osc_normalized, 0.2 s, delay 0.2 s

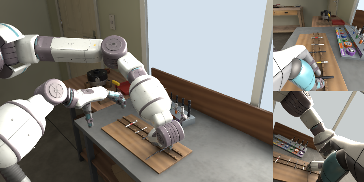R 577 161 282, 12 38 -92, 58 72 37, 119, tips 21 -14 152, 30 130 154, 6 130 154. L 756 353 32, 18 46 -87, 96 -26 6, 3, tips 23 -41 153, 24 -75 155, 9 -54 92. Base. Camera 1068 -556 790, -40 81 -44, 91 42 -5

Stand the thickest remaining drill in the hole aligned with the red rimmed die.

[0.000, 0.000, 0.000, 0.000, 0.000, 0.000, -1.00, 0.000, 0.000, 0.000, 0.000, 0.000, 0.000, 0.000, 0.000, 0.000, 0.000, 0.000, 0.000, 0.000, 0.000, 0.000, 1.00, 0.003, -0.019, -0.004, 0.008, 0.017, 0.000, 0.000, 0.000, 0.000, 0.000, 0.000, 0.000]
